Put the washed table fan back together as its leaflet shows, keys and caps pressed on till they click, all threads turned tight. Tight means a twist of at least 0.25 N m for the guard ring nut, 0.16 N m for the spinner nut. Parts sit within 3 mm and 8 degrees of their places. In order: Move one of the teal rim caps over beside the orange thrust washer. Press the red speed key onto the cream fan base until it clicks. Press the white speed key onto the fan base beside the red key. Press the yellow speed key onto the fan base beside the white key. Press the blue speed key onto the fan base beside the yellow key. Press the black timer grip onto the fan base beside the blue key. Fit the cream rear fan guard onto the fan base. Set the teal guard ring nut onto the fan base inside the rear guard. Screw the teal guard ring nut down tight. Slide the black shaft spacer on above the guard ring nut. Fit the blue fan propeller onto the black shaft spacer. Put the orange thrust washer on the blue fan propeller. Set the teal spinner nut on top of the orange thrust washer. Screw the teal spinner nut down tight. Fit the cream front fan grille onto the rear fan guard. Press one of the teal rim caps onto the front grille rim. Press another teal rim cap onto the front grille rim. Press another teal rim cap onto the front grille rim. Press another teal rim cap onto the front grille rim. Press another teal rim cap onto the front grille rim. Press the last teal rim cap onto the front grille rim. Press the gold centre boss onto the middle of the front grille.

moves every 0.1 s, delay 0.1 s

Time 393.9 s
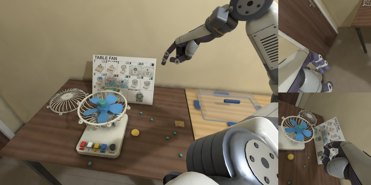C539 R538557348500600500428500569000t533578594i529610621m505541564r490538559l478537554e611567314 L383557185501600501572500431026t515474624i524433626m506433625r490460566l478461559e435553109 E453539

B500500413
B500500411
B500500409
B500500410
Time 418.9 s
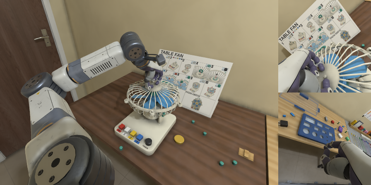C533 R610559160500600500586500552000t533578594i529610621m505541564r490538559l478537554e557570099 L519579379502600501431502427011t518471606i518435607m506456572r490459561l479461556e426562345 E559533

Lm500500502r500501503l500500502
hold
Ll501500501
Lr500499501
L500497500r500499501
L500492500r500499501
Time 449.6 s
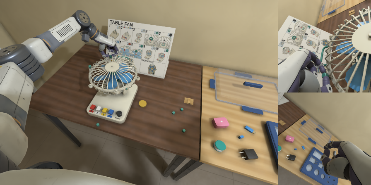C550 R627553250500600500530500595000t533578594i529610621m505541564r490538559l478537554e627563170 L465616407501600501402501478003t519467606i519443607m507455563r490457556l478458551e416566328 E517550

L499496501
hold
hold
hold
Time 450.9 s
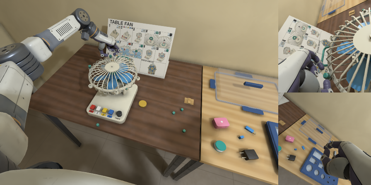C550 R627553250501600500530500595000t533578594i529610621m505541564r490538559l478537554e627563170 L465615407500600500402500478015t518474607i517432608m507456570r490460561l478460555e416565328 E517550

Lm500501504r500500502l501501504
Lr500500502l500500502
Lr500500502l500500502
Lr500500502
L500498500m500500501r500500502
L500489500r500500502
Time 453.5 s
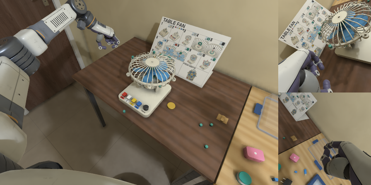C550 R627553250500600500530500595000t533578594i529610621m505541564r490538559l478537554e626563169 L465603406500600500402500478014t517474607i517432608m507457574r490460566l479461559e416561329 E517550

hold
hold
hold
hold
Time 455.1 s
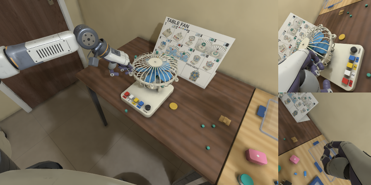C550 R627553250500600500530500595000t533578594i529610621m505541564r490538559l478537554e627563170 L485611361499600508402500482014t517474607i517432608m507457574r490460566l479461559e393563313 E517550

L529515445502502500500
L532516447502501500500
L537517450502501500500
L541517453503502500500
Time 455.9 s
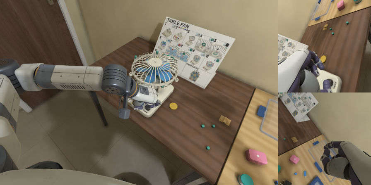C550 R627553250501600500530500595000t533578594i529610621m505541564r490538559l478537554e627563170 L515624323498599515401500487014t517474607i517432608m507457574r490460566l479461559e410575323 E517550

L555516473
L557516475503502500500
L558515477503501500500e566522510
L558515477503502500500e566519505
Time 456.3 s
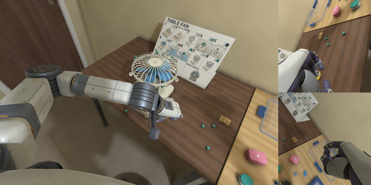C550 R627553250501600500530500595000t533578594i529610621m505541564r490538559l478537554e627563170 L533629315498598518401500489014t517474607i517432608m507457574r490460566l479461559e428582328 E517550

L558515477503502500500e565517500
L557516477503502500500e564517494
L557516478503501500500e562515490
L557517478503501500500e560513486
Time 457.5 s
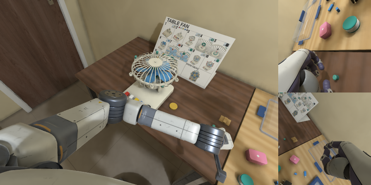C550 R627553250501600500530500595000t533578594i529610621m505541564r490538559l478537554e628563170 L579649297499597526400500494014t517474607i517432608m507457574r490460566l479461559e479601315 E517550

hold
L499512500
L498523501
L498529502499500501500e494517489
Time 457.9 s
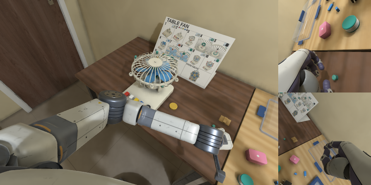C550 R627553250501600500530500595000t533578594i529610621m505541564r490538559l478537554e627563170 L579653297498597526400500494014t517474607i517432608m507457574r490460566l479461559e479602314 E517550

L499524503e494520486
L500515501e495516489
hold
L500501500
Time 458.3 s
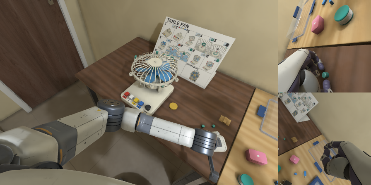C550 R627553250501600500530500595000t533578594i529610621m505541564r490538559l478537554e627563170 L579659297498597525400499494014t517474607i517432608m507457574r490460566l479461559e477608310 E517550

Lt500495500i500505500
hold
Li500505500
Li501505500
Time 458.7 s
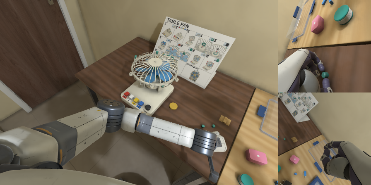C550 R627553250501600500530500595000t533578594i529610621m505541564r490538559l478537554e627563170 L579659297498597525400500494008t517470607i518437608m507457574r490460566l479461559e477608310 E517550

Lt500499500i500505500
Lt500498500i500505500
Lt500497500i500505500
Lt500500499i500501499
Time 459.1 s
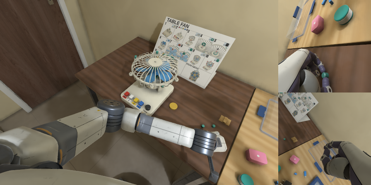C550 R627553250501600500530500595000t533578594i529610621m505541564r490538559l478537554e627563170 L579659297498597525400500494003t517468607i518442609m507457574r490460566l479461559e477608310 E517550

Lt501498498i501503498m500500499r500500499l500500499
Lt501495496i501506496m500500497r500500497l500500497
Lt501493496i501507496l501500497
Lt500494497m500500497r500500497
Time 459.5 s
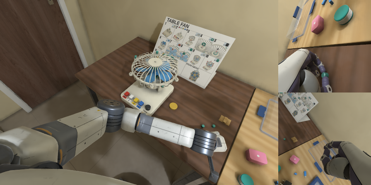C550 R627553250501600500530500595000t533578594i529610621m505541564r490538559l478537554e627563170 L579659297498597525400500494002t518467605i518442608m507457573r490460564l479461558e477608310 E517550

Lt500493498i501508496m500500497r500500497l501499498
Lm500500497l500500498
Li502508496m500500497r500500497l500500498
Lm500500497r500500497l500500498
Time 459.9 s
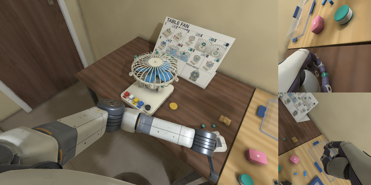C550 R627553250501600500530500595000t533578594i529610621m505541564r490538559l478537554e627563170 L579659297498597525400500494002t517466606i518443608m507457569r490460561l479460555e477608310 E517550

L500495499
L500486499m500500497r500499497l500499498
L496476502500501500500
L490468509
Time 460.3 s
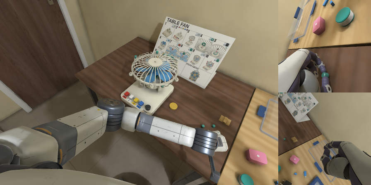C550 R627553250500600500530500595000t533578594i529610621m505541564r490538559l478537554e627563170 L578655297498597525400500494002t517466606i520443608m507457565r490459557l479459552e477606312 E517550

L480465518500503500500m500499498r499499499l500499499
L471465526500504500500
L464468532500505500500e461476527
L462470535500505500500t501494497m500499499r500498499
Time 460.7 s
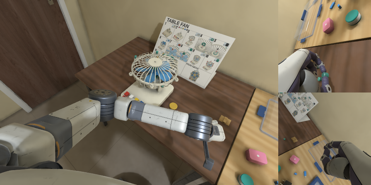C550 R627553250500600500530500595000t533578594i529610621m505541564r490538559l478537554e627563170 L569642306500597526400500498002t517466606i520443608m507456563r490458556l478458551e467600320 E517550

L462472535500505500500
L461472535500504500500
L461472535500504500500
L461472536500504500500
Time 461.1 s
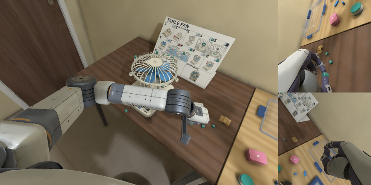C550 R627553250500600500530500595000t533578594i529610621m505541564r490538559l478537554e627563170 L556632317501597526400501504002t517466606i520443608m507455563r490457556l478458551e454593326 E517550

L462473535500504501500
L462473535500504501500
L462472535500504501500
L461473536499504500500
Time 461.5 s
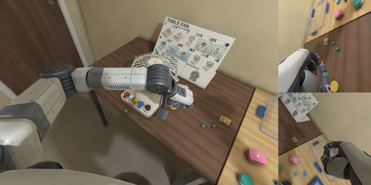C550 R627553250500600500530500595000t533578594i529610621m505541564r490538559l478537554e627563170 L542622331502596526400500509002t517466606i520443608m507455563r490457556l478458551e438584329 E517550

L460472536499504500500e462473498
L461474536500505500500
L462476535500505500500
L462480534500504500500
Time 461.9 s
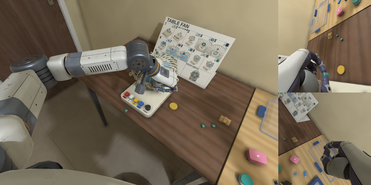C550 R627553250500600500530500595000t533578594i529610621m505541564r490538559l478537554e627563170 L526611346504596526401500516002t517466606i520443608m507455563r490457556l478458551e420573328 E517550

L471490527
L483507515500502501500
L495515505
L500512500
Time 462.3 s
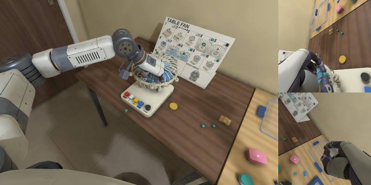C550 R627553250501600500530500595000t533578594i529610621m505541564r490538559l478537554e628563170 L518610353505597525402500519002t517466606i520443608m507455563r490457556l478458551e415572326 E517550

L501504500
Lt502494497
hold
hold
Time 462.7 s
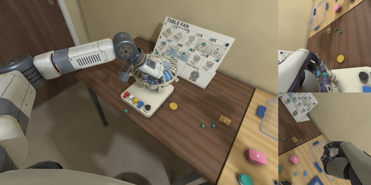C550 R627553250501600500530500595000t533578594i529610621m505541564r490538559l478537554e627563170 L518612353505597526402500519002t518466606i520443608m507455563r490457556l478458551e415573326 E517550

L500504500
L500507500
L499509500
L499507500
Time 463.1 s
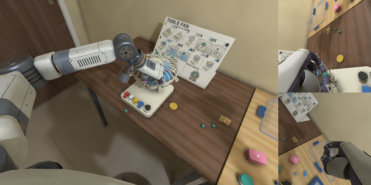C550 R627553250501600500530500595000t533578594i529610621m505541564r490538559l478537554e627563170 L518614353505597526402500519002t519466606i520443608m507455563r490457556l478458551e415574326 E517550

L500505500
hold
hold
hold
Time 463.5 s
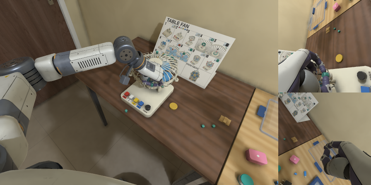C550 R627553250501600500530500595000t533578594i529610621m505541564r490538559l478537554e627563170 L518615353505597526402500519002t519466606i520443608m507455563r490457556l478458551e415574325 E517550

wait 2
L500503500t501490495i501512492m500500501
L500506500t501486493i502515490
L500510500i500515490
L500511500t503485493i498516490
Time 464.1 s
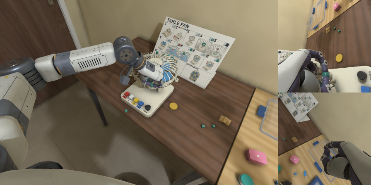C550 R627553250501600500530500595000t533578594i529610621m505541564r490538559l478537554e627563170 L518616353505597526402500519002t518466606i522443608m507455563r490457556l478458551e415575325 E517550

L500510501i501516490m500500499
hold
L500506502
L500503501
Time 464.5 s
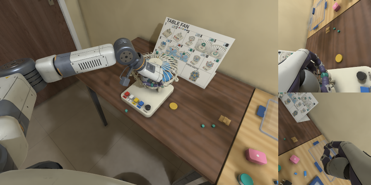C550 R627553250501600500530500595000t533578594i529610621m505541564r490538559l478537554e628563170 L519616353505596526402500519003t518466606i519443608m507455563r490457556l478458551e415575326 E517550

L500499501
L500497501
L500496501
Lt502489495i502512493
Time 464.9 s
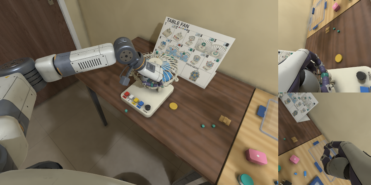C550 R627553250500600500530500595000t533578594i529610621m505541564r490538559l478537554e627563170 L518616353505597525402500519002t519466607i519443608m507455562r490457556l478458551e415575325 E517550

Lt501487494i502513492
Lt501486492i503514490
Lt501484491i503516489
Lt501492496i501509495
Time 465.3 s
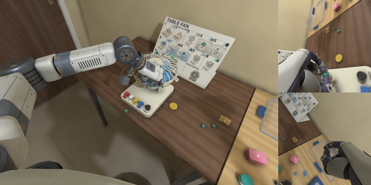C550 R627553250501600500530500595000t533578594i529610621m505541564r490538559l478537554e627563170 L518616353505597525402500519002t519466607i519443609m507455562r490457556l478458551e415575325 E517550

Lt501500500i501500500
Lt500502500i500498500
Lt500504500i500496500
Lt498509499i499489499m500501503r500501502l500501501
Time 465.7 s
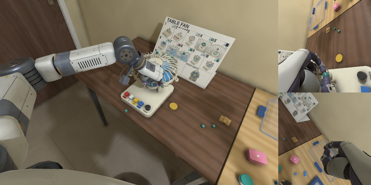C550 R627553250501600500530500595000t533578594i529610621m505541564r490538559l478537554e627563170 L518615353505597526402500519005t520468607i519441609m507455562r490457556l478458551e415575325 E517550

Li499490499m500501506r500504504l500501504
Lt498503499i499494499r500501505l500501503
Lt499499500m500500506r500501503l501501505
Lt499498500i499501500m500500506r500499504l500500503
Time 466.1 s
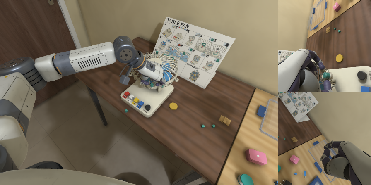C550 R627553250501600500530500595000t533578594i529610621m505541564r490538559l478537554e627563170 L518615353505597526402500519016t518475606i518432608m507456568r490459560l478460554e415575325 E517550

Ll500500503
Lr500500503
Lr500500502
Lm499500501l501500501
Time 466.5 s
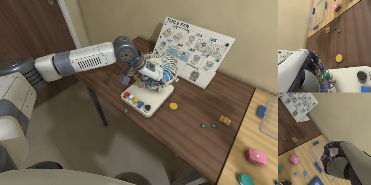C550 R627553250501600500530500595000t533578594i529610621m505541564r490538559l478537554e627563170 L518615353505597526402500519014t517474606i517433608m507456573r490459564l478460558e415575325 E517550

L500498500r500501501
L499489499r500501501
L498478498500499500500r500501501l500501501
L493473496499492500500
L486474495498484500500
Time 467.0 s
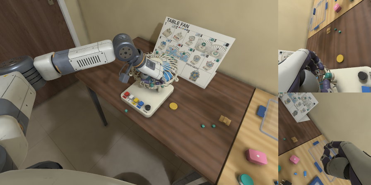C550 R627553250501600500530500595000t533578594i529610621m505541564r490538559l478537554e627563170 L518612353505597526402500518014t517474606i517432608m506456574r490460565l479460559e415573326 E517550

L479482495497474500500
L474490495497468499500e479490490
L468497493496464499500e476491487
L464500493496462499500
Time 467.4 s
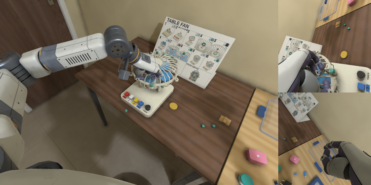C550 R627553250500600500530500595000t533578594i529610621m505541564r490538559l478537554e627563170 L509604350497597522401500484014t517474606i517432608m506456574r490460566l478461560e406568322 E517550

L461503492496461498500
L462508493496461498500
L466515494496461497500
L472521495496461497500
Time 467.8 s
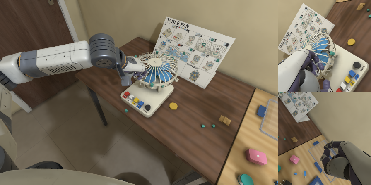C550 R627553250500600500530500595000t533578594i529610621m505541564r490538559l478537554e627563170 L495606348490599514421501439014t517474606i517432608m506456574r490460566l478461560e398569316 E517550

L480527496497462497500
L485531498497461497500
L490535499498461497500
L494538499498461496500e520524507
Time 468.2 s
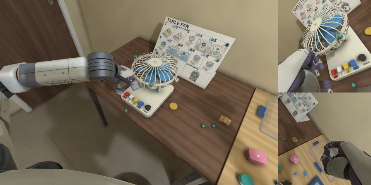C550 R627553250500600500530500595000t533578594i529610621m505541564r490538559l478537554e627563170 L488614346490599506455501411014t517474606i517432608m506456574r490460566l478461560e398573315 E517550

L497543499499461496500
L499546500500461496500
L500548500500461497500
L500548500501462497500
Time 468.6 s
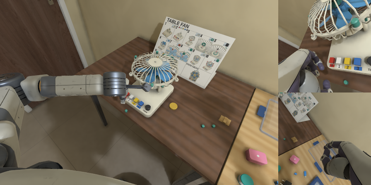C550 R627553250501600500530500595000t533578594i529610621m505541564r490538559l478537554e627563170 L486629346494600500504500400014t517474606i517432608m506456574r490460566l478461560e406584317 E517550

L500545500501464497500
L499539499502469497500
L500525499501479498500e515517497
L500511499
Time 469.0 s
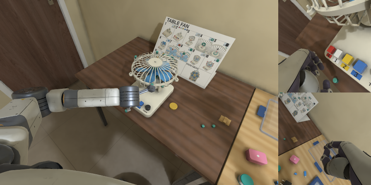C550 R627553250501600500530500595000t533578594i529610621m505541564r490538559l478537554e627563170 L486648345500600500552500415014t517474606i517432608m506456574r490460566l478461560e417599315 E517550

hold
hold
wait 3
L500499501
hold
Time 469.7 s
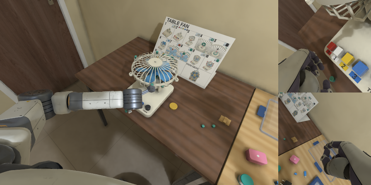C550 R627553250501600500530500595000t533578594i529610621m505541564r490538559l478537554e627563170 L486649346500600500555500417014t517474606i517432608m506456574r490460566l478461560e417598315 E517550

hold
hold
L499511500
L499522499
L499529498500499500500
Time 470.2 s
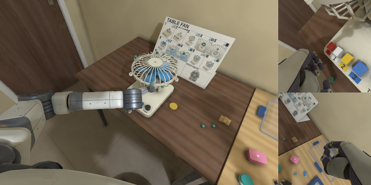C550 R627553250500600500530500595000t533578594i529610621m505541564r490538559l478537554e627563170 L485652346500600500555500417014t517474606i517432608m506456574r490460566l478461560e417600314 E517550

L500525498
L500516500
hold
hold
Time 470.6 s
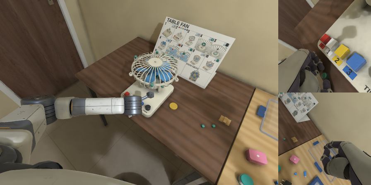C550 R627553250501600500530500595000t533578594i529610621m505541564r490538559l478537554e627563170 L485659345500600500556500417014t517474606i517432608m506456574r490460566l478461560e418602313 E517550

Lt500495500i500505500
hold
Li501505500
Li501506500
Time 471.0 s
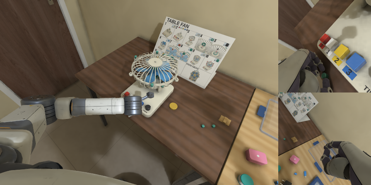C550 R627553250501600500530500595000t533578594i529610621m505541564r490538559l478537554e627563170 L486659345500600500556500417009t517470606i518436608m506456574r490460566l478461560e418602313 E517550

Lt500499500
Lt500498500i500506500
Lt500497500i500506500
Lt500499500i500501499
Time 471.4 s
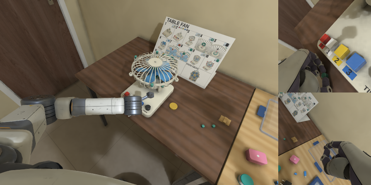C550 R627553250501600500530500595000t533578594i529610621m505541564r490538559l478537554e627563170 L486659345500600500556500417004t517468607i518442609m506456574r490460566l478461560e418602313 E517550

Lt501498498i501503497m500500499
Lt501495497i501506496m500500497r500500497l501500497
Lt501493496i501508496
Lm500500497r500500497
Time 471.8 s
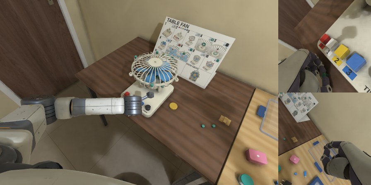C550 R627553250501600500530500595000t533578594i529610621m505541564r490538559l478537554e627563170 L486659345500600500556500417002t518467606i518443608m506456572r490460564l479461557e418602313 E517550

Lt500493497i502509496m500500497r500500497l501500497
Lm500500497
Lm500500497r500500497
Lm500500497r500500497l500500498
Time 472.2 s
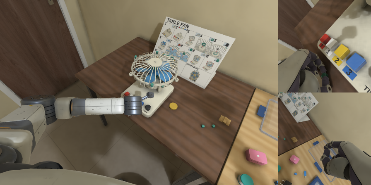C550 R627553250501600500530500595000t533578594i529610621m505541564r490538559l478537554e627563170 L485659345500600500556500417002t518466606i519443609m506456568r490460561l479461555e418602313 E517550

L500495500
L500487500500501500500m501500497r500499498l500499498
L500474500500502500500
L500462500500503500500e494484509
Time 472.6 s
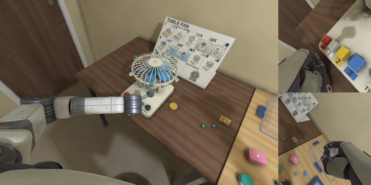C550 R627553250501600500530500595000t533578594i529610621m505541564r490538559l478537554e627563170 L486656345500600500555500417002t518466606i519443609m506456565r491460558l479460553e418602313 E517550

L500453500500504500500i501509495m500499498r499499499l500499499e494480511
L500446500500505500500e495478512
L500444501500506500500e496478511
L500443502500506500500r500499499l500499499e497472514
